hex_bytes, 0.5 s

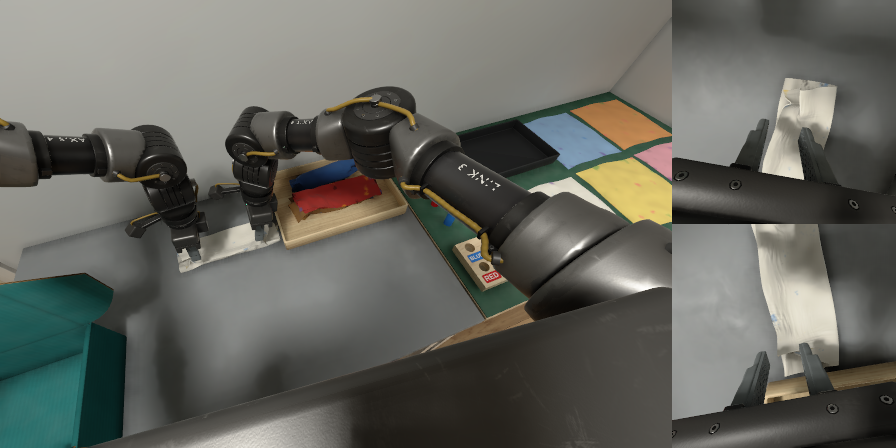R -203 600 401, -20 98 -8, -37 0 93, 36. L -347 600 344, -16 99 -6, -37 -1 93, 36. Base. Head -14 55. Camera 673, 0 82 57, 100 0 0

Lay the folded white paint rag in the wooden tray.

8437E08A5800800800AC383A7DB8988107F97F6AC3800800800800800
